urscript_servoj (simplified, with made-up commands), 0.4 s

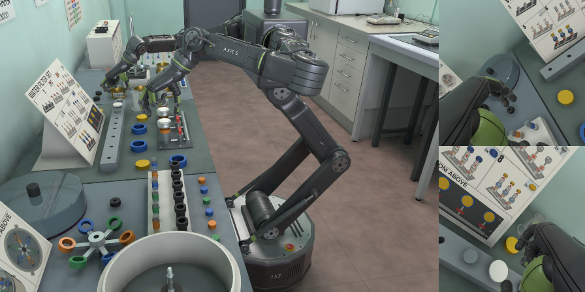R joints 67 37 -66 84 45 -69 45, 622 -201 882, 0 0 -100, 100 0 0, 31, tips 16 15 108, 16 79 108, 6 44 74, -10 40 66, -21 40 59. L joints 100 83 -87 120 74 -71 40, 443 352 1014, 0 0 -100, -100 1 0, 62, tips 15 -8 124, 24 -85 126, 6 -86 125, -10 -40 66, -22 -39 59. Torso joints 389. Base. Camera 456 1321 1409, -16 -87 -47, -98 18 1
right: servoj([1.1645, 0.6528, -1.1571, 1.4702, 0.7895, -1.2071, 0.7909])
right: rq_move(172)
right: set_thumb([0.016, 0.015, 0.108])
right: set_index([0.016, 0.079, 0.108])
right: set_middle([0.006, 0.044, 0.074])
right: set_ring([-0.010, 0.040, 0.066])
right: set_little([-0.021, 0.040, 0.059])
left: servoj([1.7370, 1.4432, -1.5207, 2.1030, 1.2979, -1.2338, 0.6960])
left: rq_move(90)
left: set_thumb([0.015, -0.008, 0.124])
left: set_index([0.024, -0.085, 0.126])
left: set_middle([0.006, -0.086, 0.125])
left: set_ring([-0.010, -0.040, 0.066])
left: set_little([-0.022, -0.039, 0.059])
set_torso([0.389])
set_base([0.000, 0.000, 0.0000])

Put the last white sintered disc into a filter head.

right: servoj([1.1580, 0.6549, -1.1568, 1.4384, 0.7917, -1.1846, 0.7643])
right: rq_move(171)
right: set_middle([0.006, 0.044, 0.073])
right: set_little([-0.021, 0.040, 0.058])
left: set_middle([0.006, -0.085, 0.125])
left: set_ring([-0.010, -0.040, 0.065])
left: set_little([-0.021, -0.039, 0.058])
set_base([0.000, 0.000, -0.0001])
